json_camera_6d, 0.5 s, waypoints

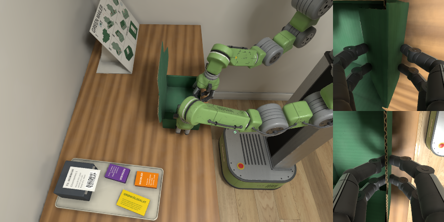R 156 -65 1010, -16 54 83, 99 13 11, 0, tips 19 -6 146, 18 7 146, -18 6 146, -18 -7 146. L 66 46 954, -8 19 98, -8 98 -19, 49, tips 19 26 147, 18 -39 146, -18 -36 147, -18 25 147. Base. Camera 867, 0 -55 -83
{"right": {"position": [0.156, -0.065, 1.010], "rotation": [0.048, -0.833, 0.551, 0.986, 0.128, 0.108], "gripper": 0.000, "thumb": [0.019, -0.006, 0.146], "index": [0.018, 0.007, 0.146], "middle": [-0.018, 0.006, 0.146], "ring": [-0.018, -0.007, 0.146]}, "left": {"position": [0.066, 0.046, 0.954], "rotation": [0.993, 0.095, 0.063, -0.081, 0.978, -0.194], "gripper": 0.049, "thumb": [0.019, 0.026, 0.147], "index": [0.018, -0.039, 0.146], "middle": [-0.018, -0.036, 0.147], "ring": [-0.018, 0.025, 0.147]}, "base": [0.000, 0.000, 0.000]}

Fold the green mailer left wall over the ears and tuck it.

{"right": {"position": [0.155, -0.065, 1.009], "rotation": [0.045, -0.832, 0.554, 0.986, 0.125, 0.108], "gripper": 0.000, "thumb": [0.018, 0.017, 0.132], "index": [0.018, -0.025, 0.125], "middle": [-0.018, -0.026, 0.125], "ring": [-0.018, 0.025, 0.125]}, "left": {"position": [0.065, 0.054, 0.959], "rotation": [0.993, 0.097, 0.067, -0.062, 0.915, -0.398], "gripper": 0.023, "thumb": [0.019, 0.015, 0.144], "index": [0.018, -0.023, 0.145], "middle": [-0.018, -0.019, 0.144], "ring": [-0.018, 0.012, 0.143]}, "base": [0.000, 0.000, 0.000]}
